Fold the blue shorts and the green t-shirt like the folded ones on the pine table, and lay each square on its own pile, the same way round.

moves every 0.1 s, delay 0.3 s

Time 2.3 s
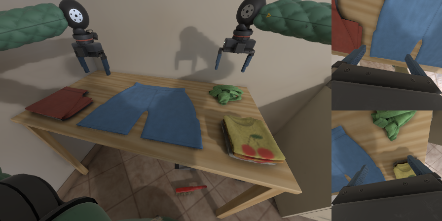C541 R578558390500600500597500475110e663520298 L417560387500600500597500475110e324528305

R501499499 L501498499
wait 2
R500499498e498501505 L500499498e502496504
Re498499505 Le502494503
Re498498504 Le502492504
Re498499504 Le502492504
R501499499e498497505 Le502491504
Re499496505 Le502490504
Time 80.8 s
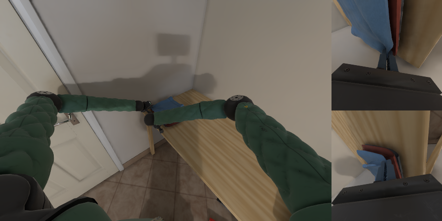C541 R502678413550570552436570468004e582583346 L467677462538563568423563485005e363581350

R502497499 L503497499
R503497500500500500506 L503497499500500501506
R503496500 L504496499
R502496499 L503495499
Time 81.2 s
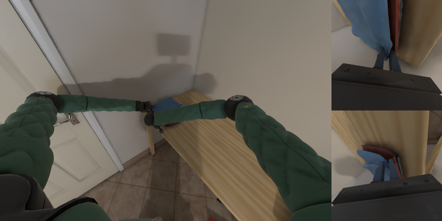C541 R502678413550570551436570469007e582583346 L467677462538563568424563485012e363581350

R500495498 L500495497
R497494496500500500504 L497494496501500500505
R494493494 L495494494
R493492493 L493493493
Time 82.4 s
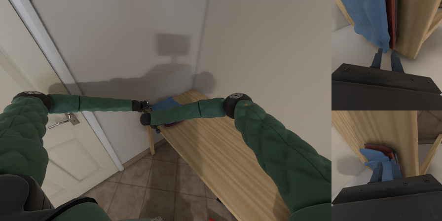C541 R497672407550570551436570468027e580580347 L462671456538562568423562486028e355577345

R502477490 L502477489
R502474489500500500503 L502474490
R503472489 L503472489e498483501
R504472489 L504471489500500500505e500485502
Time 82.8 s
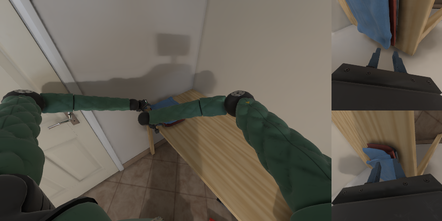C541 R496665403550570551436570468034e582576347 L461664452538562569423562486035e351573342

R505474491 L505474491
R505478492500501500503 L504479492
R504484493 L504483494
R503488495 L503488496
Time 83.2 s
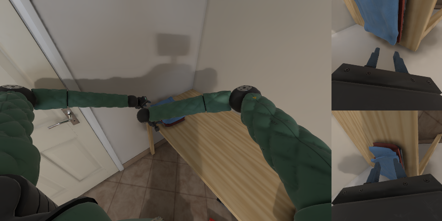C541 R497655400550570552436570468037e586570348 L462654448538562569423563486040e349567341

R502493497 L502493497
hold
hold
hold
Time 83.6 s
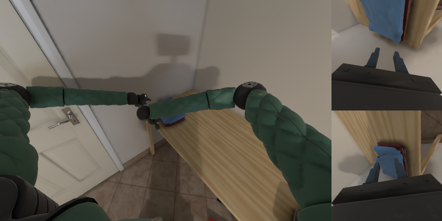C541 R498649398550570551436570468040e588567348 L463648447538562569423562485040e348565340

hold
hold
R502498498 L503498498
R503498498 L503497498
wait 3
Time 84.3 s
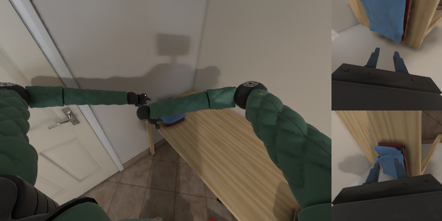C541 R499649397550570551436570468040e588567347 L464648446538562569423563486040e348565340

B501500497
R501499498 B502501489
L502499499 B505502476
B508502462
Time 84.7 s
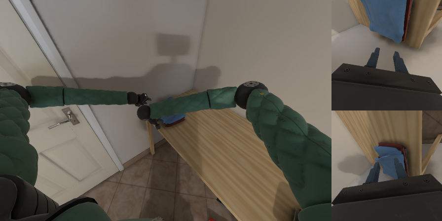C541 R499649398550570551436570468040e589567348 L464647446538562569423563486040e348565340

B510502451
B512503442
B514503433
L500497498500500500500 B515503426
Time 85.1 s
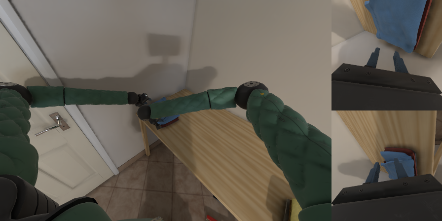C541 R500649398551570551436570468040e590567348 L465648447538562568423563486040e349565341

B516503423
B517503420
B516503422
B515503425
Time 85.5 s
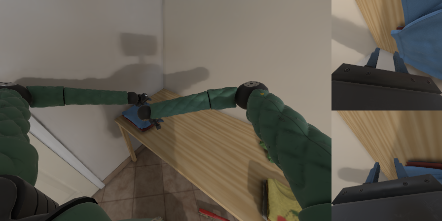C541 R500649397551570551436570468040e589567347 L464648446538562568423563486040e348565340

B515503428
B513503439
B511503446
B508502458
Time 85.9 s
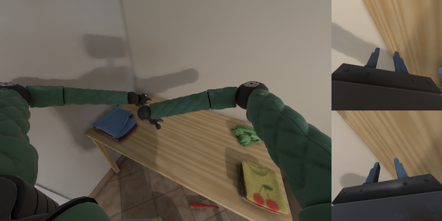C541 R499649397550570551436570468040e588567347 L464648446538563568423562485040e347565339

B506501471
B503501485
hold
hold
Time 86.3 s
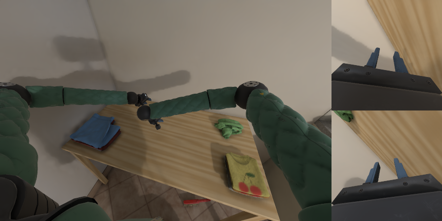C541 R499649397550570551436570468040e588567347 L464648446538562568423562485040e347565339

hold
hold
hold
hold
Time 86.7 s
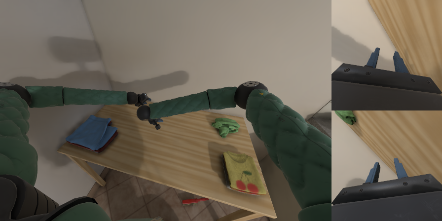C541 R499649397550570551436570468040e589567348 L464647446538562568423563486040e348565340

hold
hold
R503497499499499500500 L500497497499498499500
R507497499498497499500 L500497496498497499500
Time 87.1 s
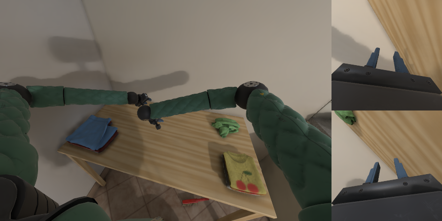C541 R499649397550570551436570468040e588567347 L464648446538562568423562485040e348565340

R513496500497495499500 L501496494496495498500
R516496501495492499500 L501495493495492497500
R521495502493490498500 L500494491493489496500
R524494502492488498500 L499494489492487495500
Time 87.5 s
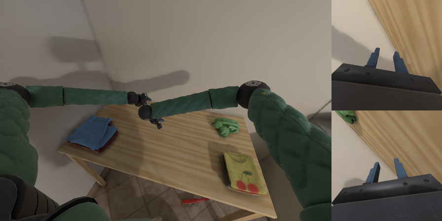C541 R503648398549571551438569463040e592565347 L464647445536564568426564479040e348565340

R526494502491487498500 L499493487491486494500
R528494502490487497500 L499494486490485494500
R527495502490487497500 L499493487490485494500
R527495502490486497497 L499493486490485493500
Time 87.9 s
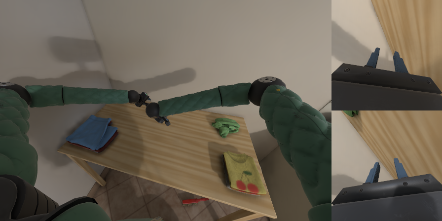C541 R512647399542576550449565444040e602560344 L463645441528570566437565458040e347565340

R528496502490486497497 L499493486490485493500
R527495502490486497500 L499494486490485494500
R527496502490486497500 L499494486490486494500
R527496502490486498500 L499493486490486494497e505498505
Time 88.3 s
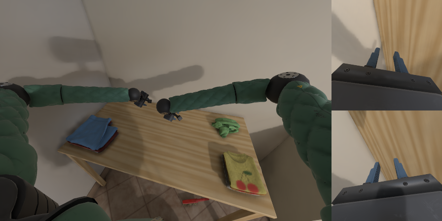C541 R522645400537580547463559429037e614553340 L462643436522576561453563439040e346564339

R526497501490487498500 L499493485490485494497e505498505
R526497501490486497500 L500493485490484494500e504497505
R526498501490486497500 L499494485490485494500
R526498502491486497500 L499494485490486494500
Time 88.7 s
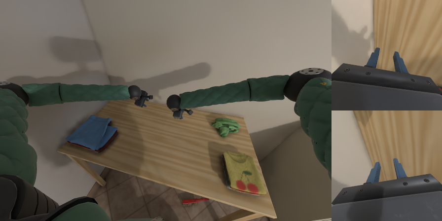C541 R533645402531585542480549415037e624549335 L462641431517582554473557422037e346563339

R526498501491487497500e511493493 L499494485490485494500
R525498501490486497500 L500494485490485494500
R525497501490486497500 L500494485490485494500
R524499500490486498500 L500495484490485494500
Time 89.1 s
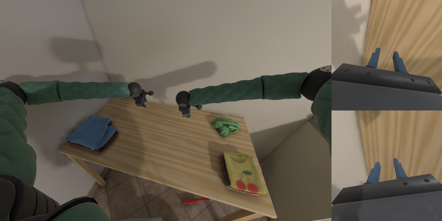C541 R543644403527589536501537407037e632544330 L461639425514588545496546411037e346562339

R524499500490486498500 L500493484490485493500
R524499501490487497500 L500493484490485494500
R524499502493487498500 L499494485492486496500
R523499502495487500500 L499494485494487498500
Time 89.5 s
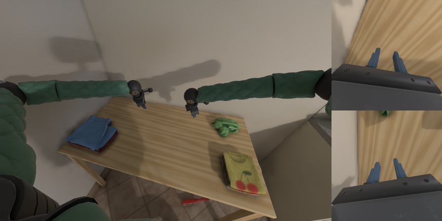C541 R554645404524593527523521405037e638542326 L460637419514593534522531407037e345562338

R522500501495487501500 L499493485495487499500
R523499501495486501500 L499493484495486500500
R522500502496486502500 L499494485495486500500
R522501502496487502500 L499494485495487500500
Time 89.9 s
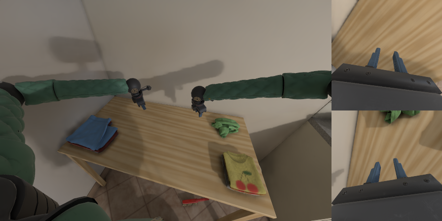C541 R562645405521595523539513409037e644541322 L460636414512595529539522411037e344562337

R521502502496487501500 L499494485495487500500
R521503501496487501500 L499494485496487500500
R520503501495487501500 L499494485496487500500
R521503501495487501500e505506496 L498494484495487500500e504498505
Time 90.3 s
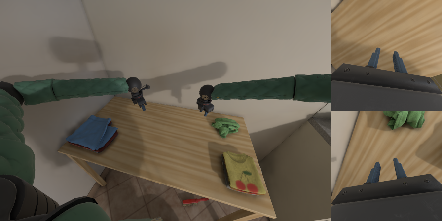C541 R571646406514597520556509418037e650542317 L459634408507597524556516419037e344562337

R521503501496487501500e504506497 L499494484495487500500e504498505
R521504501496487501500e504508497 L499494484495487500500e503499504
R520504501496487501500 L499494484495487499500
R520506500495487502500 L498494484495486499500
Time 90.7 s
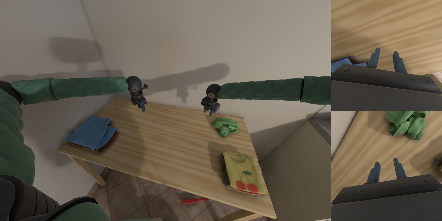C541 R579647407509598516571505429037e654543313 L458632402503598518570511430037e343560337

R519506500495487502500 L499494484495487500500
R520506501495486501500 L499494484495487500500
R519506501496486501500 L499495484496487500500
R519506501496487501500 L498495484496487500500
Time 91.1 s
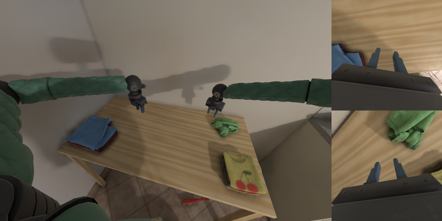C541 R587650408505599510583502444037e657545310 L457630396501599512583506444037e342560336

R518506500496488501500 L499495483495487500500
R516506500496488501500 L499495484495488500500
R514505500497490501500 L499495486496490500500
R512504499497492501500 L500496490497492500500
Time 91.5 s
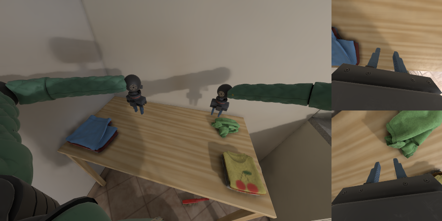C541 R594653409502600505592500461037e659549308 L456628390500600505592502460037e341560335

R509502499498494500500 L501497492498494499500
R506502499499496500500 L500497494499496500500
hold
L501498498500499500500
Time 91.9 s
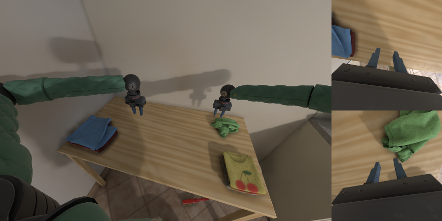C541 R599655410500600500596500472037e659551308 L456627385500600501596500472037e340560334

hold
L501499498500500500500
hold
hold
R501498499 L501498499
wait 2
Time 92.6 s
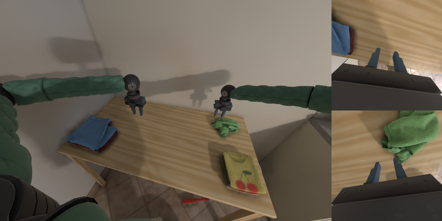C541 R600656410500600500596500474037e659551308 L456627385500600500597500474037e340560334

hold
R502500498500498500500
R504501498500497500497
R506502498500495500500e496504504
R507502499500493500500e495504505 Le504498505
R508503498500490500500
R509505498500489500497
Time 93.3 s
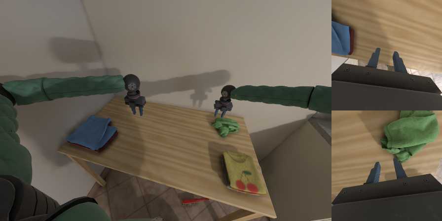C541 R601656410500600500598500478034e660551307 L456627385500600500597500474037e340560334

R510508497500487500500
R509508498500487500500
R508508498500487500500
R507509499500487500497
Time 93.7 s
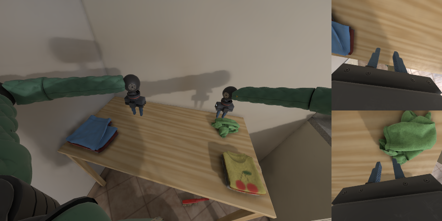C541 R604659409500600500600500494031e661553306 L456627385500600500597500474037e340560334

R506510499500486500500
R504510499501487500500
R503510499501491500500
R502511499500494500500
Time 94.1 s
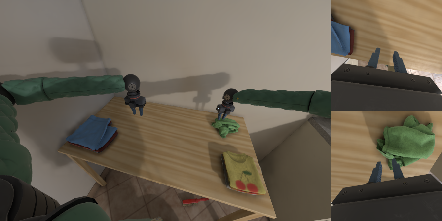C541 R607664409500600500599500513028e661556306 L456627385500600500597500474037e340560334

R501512499
R501513499
R501513498
R501513498e491509509
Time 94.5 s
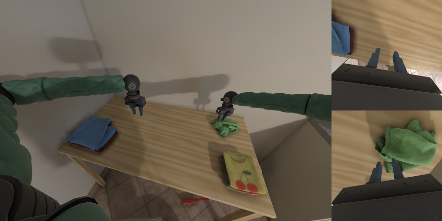C541 R608669409500600500597500523028e660559307 L456627385500600500597500474037e340560334

R501511499e491509509
R501508499
R500506499
R500503499
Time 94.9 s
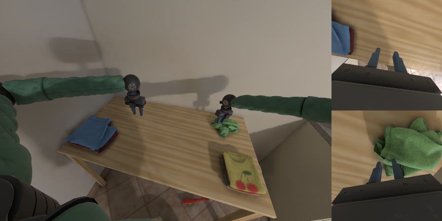C541 R608675409500600500597500522028e659561308 L456627385500600500597500474037e340560334

R500502499
hold
hold
hold
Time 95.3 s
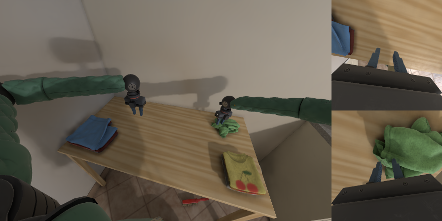C541 R608677409500600500597500522028e659562308 L456627385500600500597500474037e340559334

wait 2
R503499499500500500490
R504499500500500500481
R505500501
R505500501
hold
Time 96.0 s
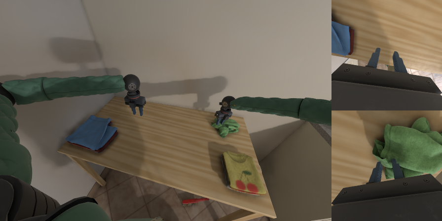C541 R609677410500600500597500522028e659563308 L456627385500600500597500474037e340559334

hold
R500498499501500500493
hold
R501499499500500500495
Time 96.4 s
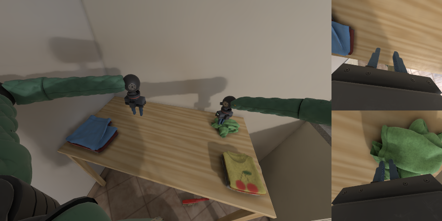C541 R610677410500600500597500522009e659563308 L456627385500600500597500474037e340559334

R501499499
hold
hold
hold
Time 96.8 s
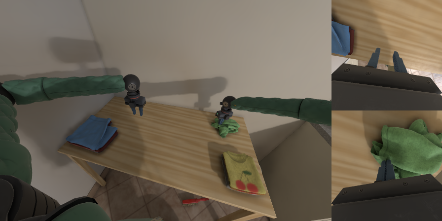C541 R610677410500600500597500522002e659563308 L456627385500600500597500474037e340559334

hold
R500498498
R499496498
R497493498
R495490498
R494488497
R492485497
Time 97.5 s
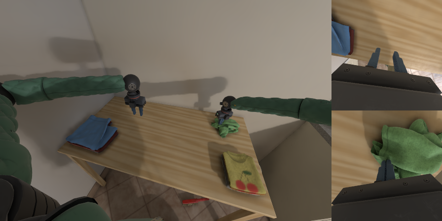C541 R609677410500600500597500522002e659562308 L456627385500600500597500474037e340559334

R489482496
R488480496
R489481496
R491484497
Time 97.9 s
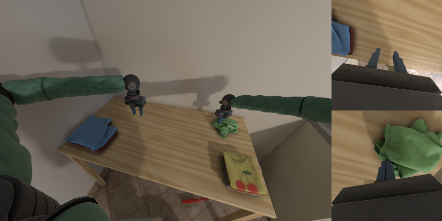C541 R606672410500600500597500522002e659560308 L456627385500600500597500474037e340559334

R493485497
R494489497
R496491498
Re493499508
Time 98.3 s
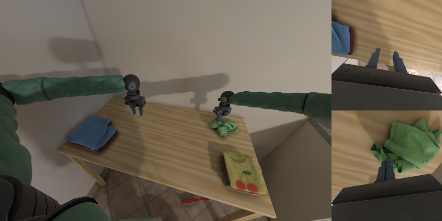C541 R602665409500600500597500522002e660556308 L456627385500600500597500474037e340559334

R500497499
hold
hold
hold
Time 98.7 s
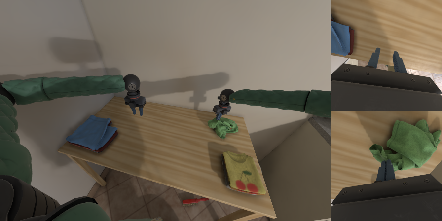C541 R600662408500600500597500522002e659554308 L456627385500600500597500474037e340559334

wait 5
R500495499
R499490499501501501500
R498483499501502501500
R498477498501503502500
R496471498501504502500
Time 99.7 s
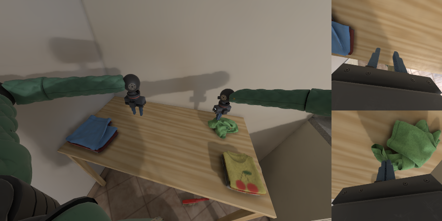C541 R600661408500600500597500522002e659553308 L456627385500600500597500474037e340559334

R495466498501505502500
R493462498502505502500
R492459497502506503500 L501499499
R492461497502506503500e499487500
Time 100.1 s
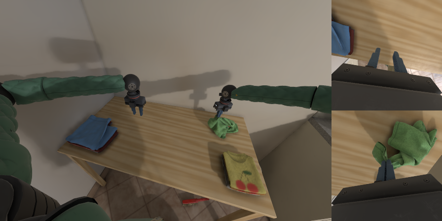C541 R598652408498600502598502518002e661549305 L456627385500600500597500474037e340559334

R491460497502505503500e498486501
R490461496502505503500e498488501
R490462496501506503500e499489499
R489463496501506503500e498489500
